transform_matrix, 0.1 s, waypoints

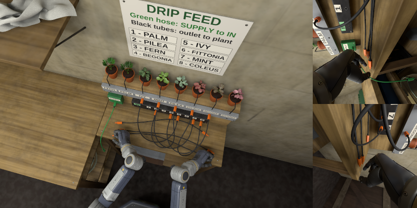R 562 -294 809, 2 -79 -62, 100 0 3, 11, tips 15 28 125, 15 65 125, 6 43 74, -10 40 66, -21 39 60. L 561 235 810, 2 79 -62, -100 0 -4, 11, tips 15 -28 124, 15 -65 126, 6 -43 74, -10 -40 66, -21 -39 59. Base. Camera 345 -47 1985, 36 9 -93, 25 -97 1
right matrix: 0.023 0.999 0.023 0.562 0.616 0.004 -0.788 -0.294 -0.787 0.033 -0.616 0.809; gripper: 0.011; thumb: 0.015 0.028 0.125; index: 0.015 0.065 0.125; middle: 0.006 0.043 0.074; ring: -0.010 0.040 0.066; little: -0.021 0.039 0.060
left matrix: 0.032 -0.999 0.019 0.561 -0.616 -0.005 0.787 0.235 -0.787 -0.036 -0.616 0.810; gripper: 0.011; thumb: 0.015 -0.028 0.124; index: 0.015 -0.065 0.126; middle: 0.006 -0.043 0.074; ring: -0.010 -0.040 0.066; little: -0.021 -0.039 0.059
base: 0.000 0.000 0.000

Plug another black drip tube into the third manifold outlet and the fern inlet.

right matrix: 0.042 0.998 -0.045 0.580 0.615 -0.061 -0.786 -0.263 -0.787 0.005 -0.617 0.805; gripper: 0.009; thumb: 0.015 0.030 0.125; index: 0.015 0.064 0.125; little: -0.021 0.039 0.059
left matrix: 0.115 -0.985 -0.131 0.569 -0.603 -0.174 0.779 0.225 -0.789 -0.010 -0.614 0.804; gripper: 0.009; thumb: 0.015 -0.028 0.125; middle: 0.007 -0.044 0.074; ring: -0.010 -0.040 0.065; little: -0.021 -0.039 0.060
